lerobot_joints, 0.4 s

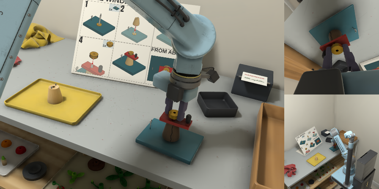R joints -9 37 -49 106 18 63 127, 498 -209 914, 0 0 -100, 34 94 0, 26. Torso joints 453. Base. Camera -37 -313 1287, 80 30 -52, 40 -92 7
{"j1.pos": -8.7, "j2.pos": 36.9, "j3.pos": -49.2, "j4.pos": 105.9, "j5.pos": 17.7, "j6.pos": 62.5, "j7.pos": 126.7, "grip.pos": 36, "t1.pos": 452.8, "forward.pos": 0.0, "left.pos": 0.0, "turn_left.pos": 0.0}

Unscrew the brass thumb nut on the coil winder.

{"j1.pos": -3.2, "j2.pos": 34.6, "j3.pos": -40.4, "j4.pos": 104.6, "j5.pos": 12.2, "j6.pos": 59.9, "j7.pos": 104.3, "grip.pos": 0, "t1.pos": 452.7, "forward.pos": 0.0, "left.pos": 0.0, "turn_left.pos": 0.0}
